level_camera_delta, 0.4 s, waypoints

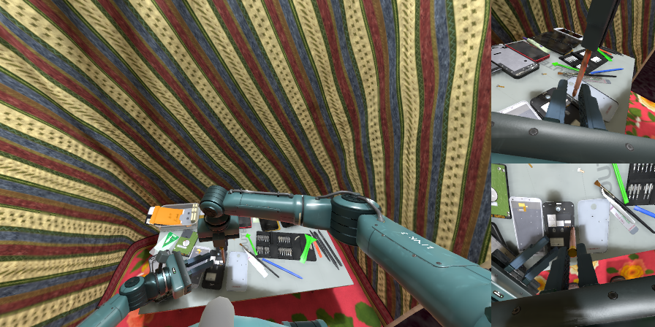R -74 565 313, 0 100 0, 99 0 12, 12. L -121 622 299, 83 21 51, 53 -1 -85, 17. Base. Camera 954, 0 61 79, 100 0 0

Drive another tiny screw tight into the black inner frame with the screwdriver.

R500498501500500500488 L500500500 B500500500
